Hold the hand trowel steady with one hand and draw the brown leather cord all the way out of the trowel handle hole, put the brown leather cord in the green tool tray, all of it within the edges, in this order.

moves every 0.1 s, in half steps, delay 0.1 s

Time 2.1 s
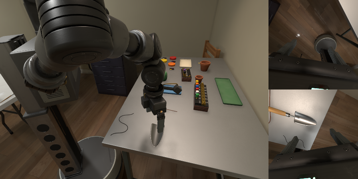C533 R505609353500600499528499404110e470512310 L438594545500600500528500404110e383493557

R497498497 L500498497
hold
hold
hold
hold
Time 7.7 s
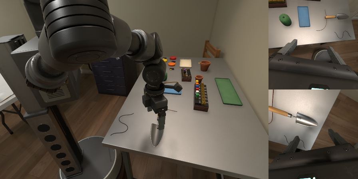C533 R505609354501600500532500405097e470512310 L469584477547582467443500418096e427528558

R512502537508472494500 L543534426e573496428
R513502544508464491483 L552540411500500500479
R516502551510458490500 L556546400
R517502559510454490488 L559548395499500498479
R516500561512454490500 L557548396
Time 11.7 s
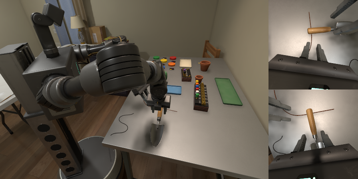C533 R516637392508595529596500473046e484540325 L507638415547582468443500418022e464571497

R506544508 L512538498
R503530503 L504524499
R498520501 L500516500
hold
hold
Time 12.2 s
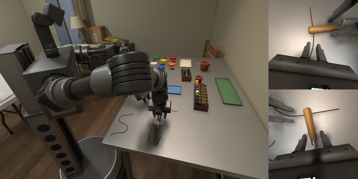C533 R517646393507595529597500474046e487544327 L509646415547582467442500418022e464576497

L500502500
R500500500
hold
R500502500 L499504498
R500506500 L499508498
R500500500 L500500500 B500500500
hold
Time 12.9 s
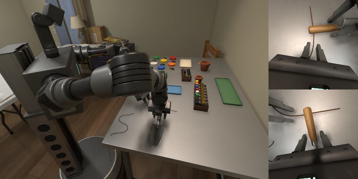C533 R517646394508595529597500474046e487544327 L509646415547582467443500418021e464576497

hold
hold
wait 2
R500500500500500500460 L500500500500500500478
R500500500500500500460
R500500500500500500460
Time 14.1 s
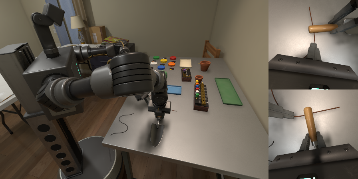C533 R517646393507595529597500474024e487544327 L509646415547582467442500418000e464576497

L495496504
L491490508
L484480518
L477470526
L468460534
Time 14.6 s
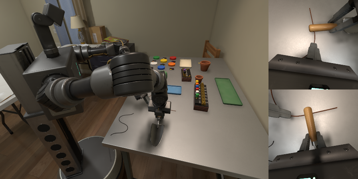C533 R517646393507595529597500474024e487544327 L506643418547582467442500418000e463573501

L462452539
L459448544
L459444544
L460438540503504503500e482442538
L465432533504508505500e479436535
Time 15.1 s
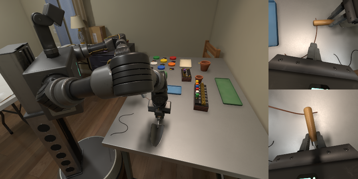C533 R517646393507595529597500474024e487544327 L496630428547582467442500418000e460563511

L469422525505514506500
L474420521508518509500
L480426516508518509500
L485436510506514508500
L489456506505510506500
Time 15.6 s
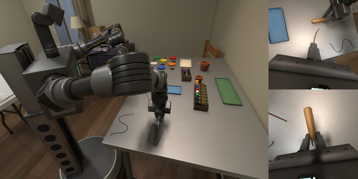C533 R517646393508595529597500474024e487544327 L490611434538586466432501426000e455548517

L493472504504508505500
L497486503
hold
hold
hold
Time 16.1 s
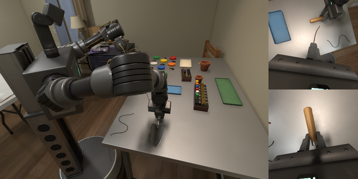C533 R517646393507595529597500475024e487544327 L488606434534588466429500430000e454545517

hold
hold
hold
hold
hold
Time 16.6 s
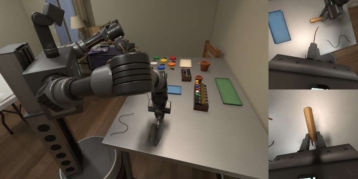C533 R517646393507595529597500474024e487544327 L488606434534588466429500430000e454545517

hold
hold
hold
hold
hold
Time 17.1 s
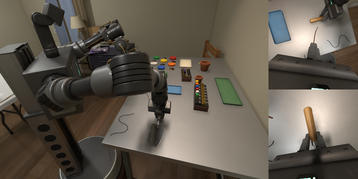C533 R517646393507595529597500474024e487544327 L488606434534588466429500430000e454545517

hold
hold
hold
hold
hold
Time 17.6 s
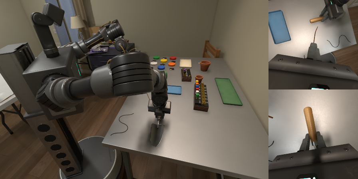C533 R517646393507595529597500474024e487544327 L488606434534588466429500430000e454545517

hold
hold
hold
R500500500500500500528 L505500503
L511500507499502498500
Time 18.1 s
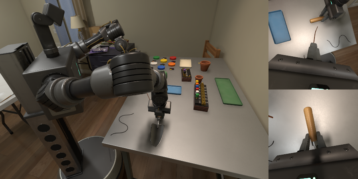C533 R517646393507595529597500474024e487544327 L488606434534588466429500430000e454545517

L519500513499504498500
L526500520499506498500
R500496500 L534500526496510498500
R500492500 L540500530496510498500
R499478498 L545500533497512497500
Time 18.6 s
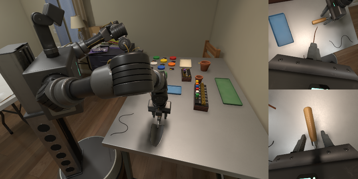C533 R517645393507595529597500474052e487544327 L495606439533587463425500434000e453549523

R499460496 L549500535496512495500e491512528
R502436496502500499500 L556500540496514495500e491514528
R504416499500500497500 L566502549495516494500e491516528
R504408502500500497500 L578502558495520494500
R505416506500500497500 L586504564493522495500
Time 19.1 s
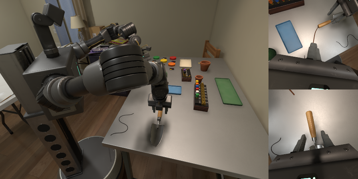C533 R517631393509595529597499474052e480534325 L510607449531584456417501444000e451553529

R507436505 L593504566492522494500
R505460503500500497500 L591504565494522492500
R503482500 L582506560495520494500
L569504550495518494500
L549502535498512494500
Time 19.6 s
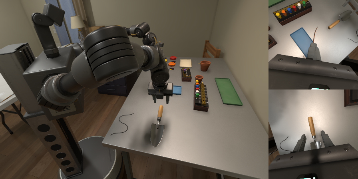C533 R518619393511595530597497474052e477529324 L531608465525580446408502460000e455555523

R500500500 L533500522499508496500
L516500510
hold
hold
hold
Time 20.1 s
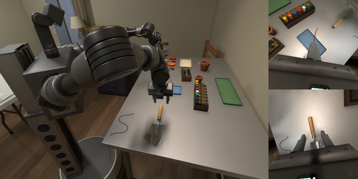C533 R518619393511595530597497474052e477529324 L537608469524579443406504465000e456555518

B500500503
B500500512
B500500525
R499498506 L498500504 B500500539
L498500507 B500500551
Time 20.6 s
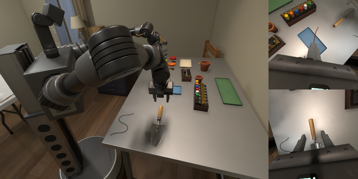C533 R520619400510595530598497479052e483529331 L535608476527579445408504461000e450555524

B500500561
R500500503 L498500504 B500500569
B500500575
L498498501 B500500579
B500500579
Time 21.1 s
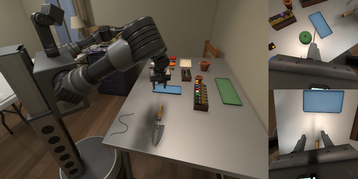C533 R520619436502595532600497502052e502529362 L517608514539579453420504440000e422555540

B500500579
B499500575
B499500570
B500500561
B500500552
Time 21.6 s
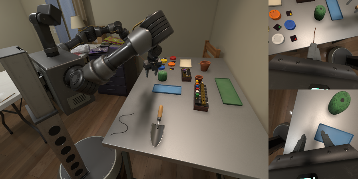C533 R511619475494595531596497529052e512529398 L487608550550579464438504421000e390555549

L502500499 B500500539
L502500496 B500500526
R502500496 L503498495 B500500512
R503500495 L505500496 B505500495
B516500478
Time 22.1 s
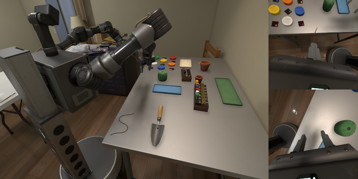C533 R505619489491595530592497538052e514529409 L473608561554579470447504415000e380555551

L504502499 B530499459
R507504502 L507506502 B541498444
R506504501 L508506501 B549497433
B552497430
B551497433
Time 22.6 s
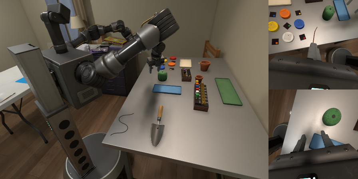C533 R524619481495595531597497524052e521529400 L503608556549579462435504424000e409555560

R497498497500502500500 L497496497 B546497439
B536498452
R497498500500500500500 L497498500 B524499469
R496496501 L493496501 B510499488
R493494504 L490494503 B502500497
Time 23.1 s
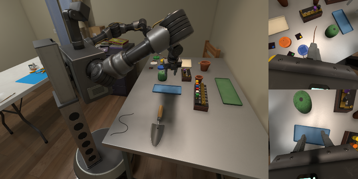C533 R547620465501595532600498505052e528529387 L542609543540579454422503438000e450555565

B501500500
B502500498
B503500496
B504500494
B506499493
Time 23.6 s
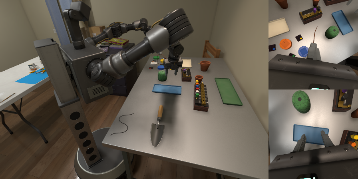C533 R548619465501595532600497504052e529529387 L543608543540579453421503439000e451555566

B506499492
B507499491
B508499490
R500500500 L500500500 B509499489
B509499489
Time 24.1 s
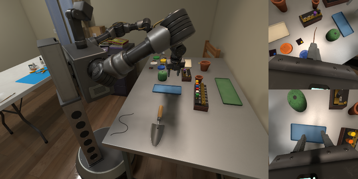C533 R551619462503595531600497500052e529529384 L549608540538579452419504442000e459555566

B509499488
B510499488
B510499487
B511499486
B511499486
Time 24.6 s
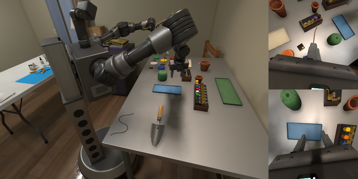C533 R556619457504595531600497496052e531529381 L557608536536579450416504445000e469555566

B511499486
B511499486
B512499486
B511499487
B511499487
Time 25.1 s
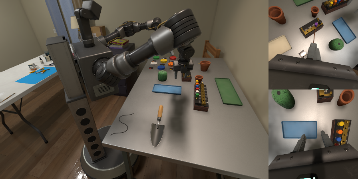C533 R561619452506595531599497490052e532529377 L567608530533579448413504450000e480555565

B511499486
B511499486
B510499488
B509499489
B508499489
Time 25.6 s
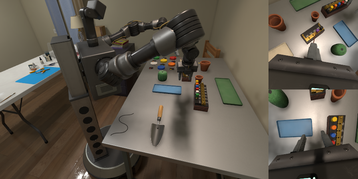C533 R566619447507595531599497485052e533529373 L576608525531579447411504454000e490555564

B508499489
B508499490
B507500491
B506500492
B505500493
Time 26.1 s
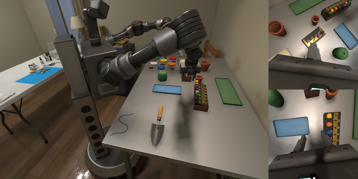C533 R569619443508595531598497482052e534529371 L581608521529579446410503457000e497555563

B504500494
B503500495
hold
B501500497
hold
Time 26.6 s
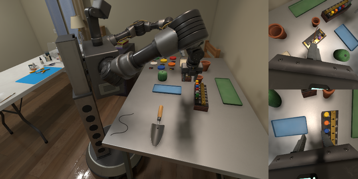C533 R570619442509595530598497481052e534529370 L584608519528579445409504459000e500555562

hold
hold
hold
hold
hold
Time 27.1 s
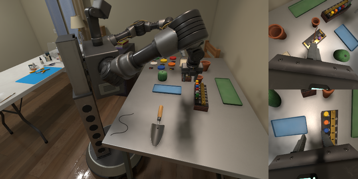C533 R570619441509595530598497480052e534529370 L584608518528579445409504459000e500555562

hold
hold
hold
hold
hold
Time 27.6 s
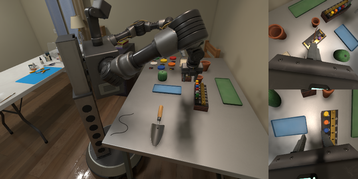C533 R570619441509595530598497480052e534529370 L584608518528579445409504459000e500555562

hold
hold
hold
hold
hold
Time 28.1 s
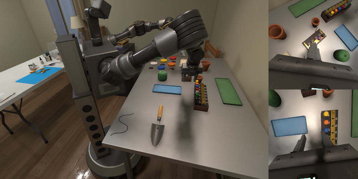C533 R570619441509595530598497480052e534529370 L584608518528579445409504459000e500555562

hold
hold
hold
hold
hold
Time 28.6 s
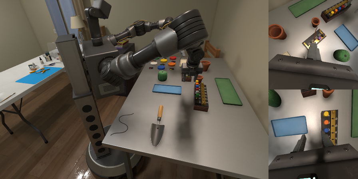C533 R570619441509595530598497480052e534529370 L584608518528579445409504459000e500555562

hold
hold
hold
L498500501
R499500498 B500500499
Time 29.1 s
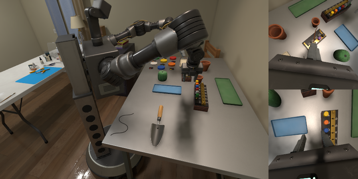C533 R570619441509595530598497480052e534529370 L584608518528579445409504459000e500555562

R500500497 L498500504 B500500497
R499500496 B500500496
R499500493500502500500 L498500504500498500500 B500500494
R499498493 L498500507 B500500493
R499498493 L496498511500498500500 B500500492
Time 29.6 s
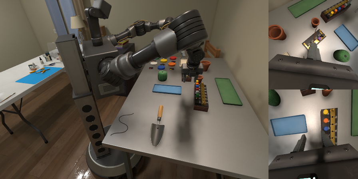C533 R570619438509595530598497478052e532529367 L584608517527579445409504459000e501555562

R498500494 L494498515500498500500 B500500492
R498500494500502500500 L492500519500496500500 B500500490
L492500519 B500500489
R498498494 L491500520500496500500 B500500488
R498500494 L491500523500496500500 B500500487
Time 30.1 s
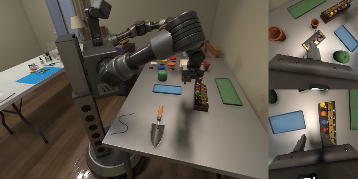C533 R569619432511595530597497474052e528529362 L585608516527579445408504460000e503555564

R498500494 L489500527500496500500 B500500486
R499500496500502500500 L490498529500496500500 B500500485
R499500496 L490500532500494500500 B500500484
R498500494 L489500534500494500500 B500500482
R498500494 L486500537500494500500 B500500482
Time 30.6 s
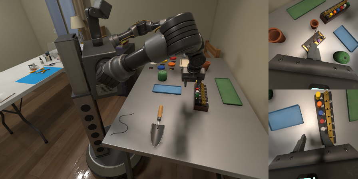C533 R567619423513595529595497468052e522530355 L585608514527579445408504461000e505556568

R498500494 L486498537500494500500 B500500481
R499500496500502500500 L484500541500492500500 B500500481
R499500496 L484500544500492500500 B500500479
R499500496 L483500545500492500500 B500500479
L484498544500492500500 B500500478
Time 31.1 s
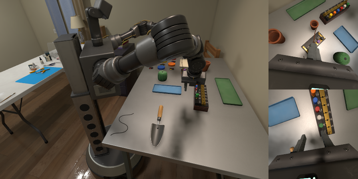C533 R564619412515595528592497461052e513530347 L586608513526579444408504462000e508557572

R497500497 L482500548500492500500 B500500477
R497500497 L484500549500492500500 B500500477
R499500496 L482500551500492500500 B500500477
R500498497500502500500 L482498554498492501500 B499500476
R497498497 L480500555498490501500e468498547 B499500475
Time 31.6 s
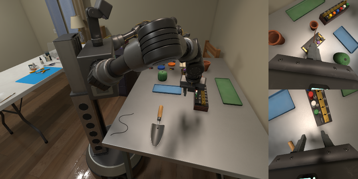C533 R559619399517595527588497453052e503530339 L586608512526579444407504463000e511559576

L480500555501490502500e467496545 B500500474
R497500497 L480498555502490499500 B500500474
L481500556500490500500 B500500474
L478502559500490500500 B500500475
L478500562500490500500 B500500474
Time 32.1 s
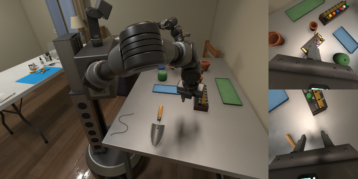C533 R552619386520595525583497445052e491530332 L587608511526579444407504463000e514560580

L480500560500490500500 B500500474
R499500498 L480500560501490502500 B500500473
L480500558501490502500 B500500473
R499500498 L478500559498490501500 B500500473
L477500560498490501500 B500500474
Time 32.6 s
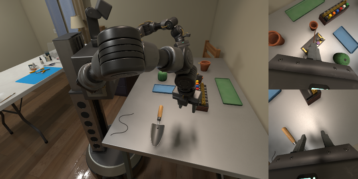C533 R545619374522595523578497437052e478530325 L587608511525579444407504463000e517562582

L478500565500490500500 B500500474
L480500560500490500500 B500500474
R501500502 L481500559500490500500 B500500474
L480500558500490500500 B500500474
L478498559500490500500e457500543 B500500475
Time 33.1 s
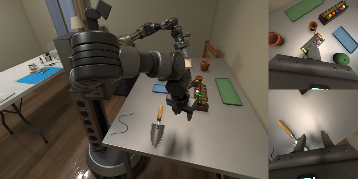C533 R536619363524595521571497430052e466530321 L587608511525579444407504463000e519564585

L478498559500490500500 B500500476
R501500502 L480498558500490500500 B500500476
L480500558501490502500 B500500476
R503500503 L483500555500490500500 B500500477
L482500554500490500500 B500500478
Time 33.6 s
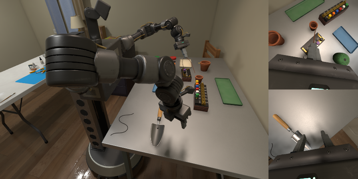C533 R528619353526595519565497424052e454530318 L586608512525579444407503463000e520565586

R503498503 L482500554500490500500 B500500479
L482500554500492500500 B500500479
R501500502500498500500 L484500549500492500500 B500500479
L482500548501492502500 B500500480
R501500502 L483500545501492502500 B500500481
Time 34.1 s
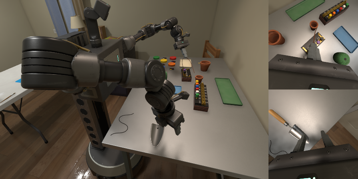C533 R521619347527595517560497420052e446530316 L586608513526579444407504462000e520568587

R504500502 L483500545500492500500 B500500482
R505500503 L485500545500492500500 B500500483
R504500505 L486500543500492500500 B500500484
R504500505500498500500 L486500540500494500500 B499500485
R503500503 L486500537500494500500 B499500486
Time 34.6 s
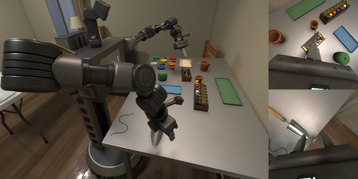C533 R514619341528595515555497416052e436530315 L586608514526579445408504461000e520571587

R503500503 L487500534500494500500 B500500487
R504500505 L490500532500494500500 B501500488
R505500503 L491500530500494500500 B500500489
R507500502500498500500 L491500528 B500500491
R504498505 L489500527500496500500 B500500492
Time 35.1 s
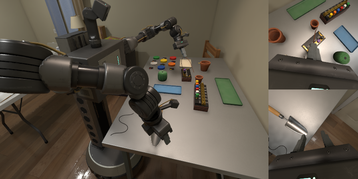C533 R510619338528595514552497414052e432529315 L586608515527579445408504461000e520573588

R504498505 L491500523500496500500 B500500493
R505500503 L492500519500496500500 B500500494
R504500502500498500500 L494500515 B500500495
R504500502 L496500514500498500500 B500500496
R505500503 L496500511
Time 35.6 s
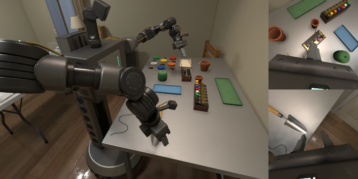C533 R508619337528595514551497414052e430529316 L585608516527579445408504460000e519574588

R505500503 L496498511500498500500
R505500503500498500500 L496500508500498500500
L498500507
R503500503 L498500504
hold
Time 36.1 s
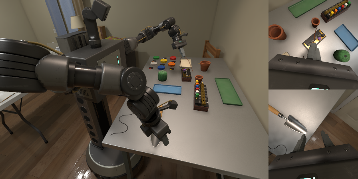C533 R509619337528595514552497414052e431529316 L584608518528579445409504459000e518575589

hold
hold
hold
hold
hold
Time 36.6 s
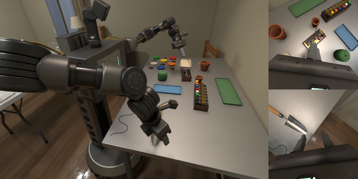C533 R509619338528595514552497415052e431529316 L584608519528579445409504459000e518575589

hold
hold
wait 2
L503490495496498498500
L510476487492496496500
L521458475485496494500
